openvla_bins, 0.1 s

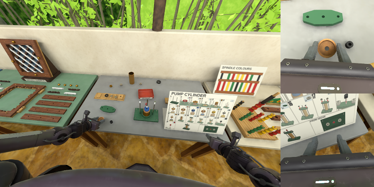R 452 272 581, 25 -1 97, 94 26 -24, 50. L -306 200 718, 24 -1 97, 94 26 -23, 48. Base. Camera 710, 0 -67 -74

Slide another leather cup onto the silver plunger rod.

128 128 128 128 128 128 116 142 120 123 128 128 127 93 128 128 128
